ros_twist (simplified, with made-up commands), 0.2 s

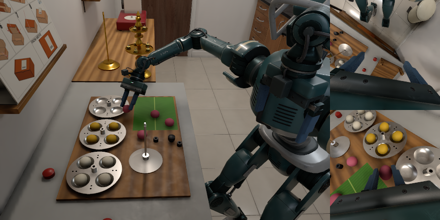R 465 -462 73, 55 39 -74, 58 -82 -1, 35. L 309 170 391, 0 0 -100, 0 100 0, 110. Base. Camera 740 453 729, -37 -72 -58, -90 44 3

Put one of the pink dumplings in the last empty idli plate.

right_twist: {linear: {x: 0.101, y: -0.216, z: 0.013}, angular: {x: -0.03, y: -0.01, z: -0.49}}
right_gripper: {position: 0.034}
left_twist: {linear: {x: 0.000, y: 0.000, z: 0.000}, angular: {x: 0.00, y: 0.00, z: 0.00}}
left_gripper: {position: 0.110}
cmd_vel: {linear: {x: 0.000, y: 0.000}, angular: {z: 0.00}}
